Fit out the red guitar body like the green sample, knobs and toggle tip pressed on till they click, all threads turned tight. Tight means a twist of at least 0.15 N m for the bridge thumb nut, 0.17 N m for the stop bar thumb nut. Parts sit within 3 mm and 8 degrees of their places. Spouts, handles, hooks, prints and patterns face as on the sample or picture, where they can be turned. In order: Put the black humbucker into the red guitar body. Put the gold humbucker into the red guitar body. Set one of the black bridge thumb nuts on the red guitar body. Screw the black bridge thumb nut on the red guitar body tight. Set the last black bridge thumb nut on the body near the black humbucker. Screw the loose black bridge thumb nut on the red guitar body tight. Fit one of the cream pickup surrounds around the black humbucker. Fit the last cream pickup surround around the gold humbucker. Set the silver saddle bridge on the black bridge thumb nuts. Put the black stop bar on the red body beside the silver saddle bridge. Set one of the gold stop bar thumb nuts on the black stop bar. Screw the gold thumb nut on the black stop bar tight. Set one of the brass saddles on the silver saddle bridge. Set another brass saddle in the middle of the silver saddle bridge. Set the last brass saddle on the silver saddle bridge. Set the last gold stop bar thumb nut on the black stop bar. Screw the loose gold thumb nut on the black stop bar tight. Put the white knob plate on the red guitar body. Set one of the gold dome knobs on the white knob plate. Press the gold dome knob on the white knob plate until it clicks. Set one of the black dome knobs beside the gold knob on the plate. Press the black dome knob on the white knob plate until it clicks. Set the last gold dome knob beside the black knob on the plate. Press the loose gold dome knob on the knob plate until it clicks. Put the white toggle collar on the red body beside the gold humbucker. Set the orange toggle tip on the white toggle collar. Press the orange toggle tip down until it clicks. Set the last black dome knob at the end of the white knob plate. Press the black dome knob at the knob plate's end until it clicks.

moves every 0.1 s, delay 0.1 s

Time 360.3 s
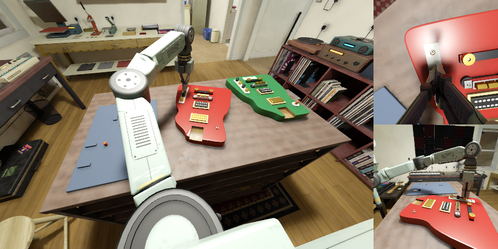C548 R498596410500600501594500465000e462550328 E486548

R500518500
R499522500
R499525500498500500500
R499526500
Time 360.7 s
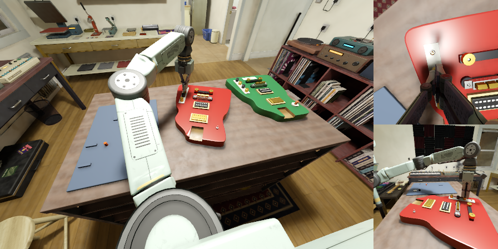C548 R498596410500600502594501465000e462551328 E486548

hold
R499526500
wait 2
R499522500
R499517500
R499505500
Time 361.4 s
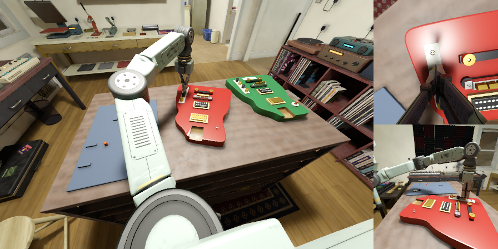C548 R498596410500600502594501465000e462551328 E486548

R499492500
R499485497
R498481493
R493489481500501500500
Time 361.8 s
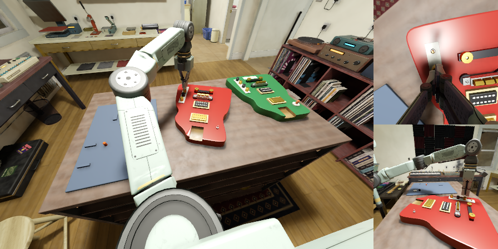C548 R498592408500600500594500465000e463549327 E486548

R486496468500502500540
R481499456500502500540
R479499449500502500540
R480500448499503500540
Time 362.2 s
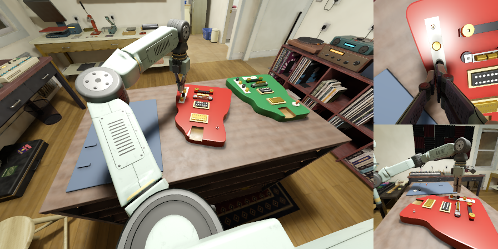C548 R492590394500600501593501463005e450545319 E486548

R479501447499503499500
R479500447499503499500
R479500447499503500500
R479500447498503500500
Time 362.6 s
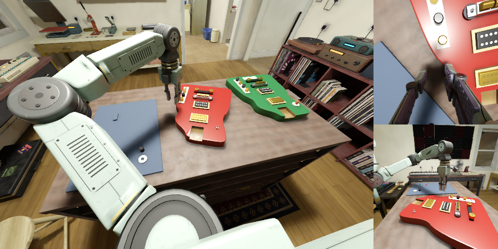C548 R484590373500600501591500459040e433543302 E486548

R479500446498502500500e471504456
R479500447499502500500
R479501447499503500500
R479500447
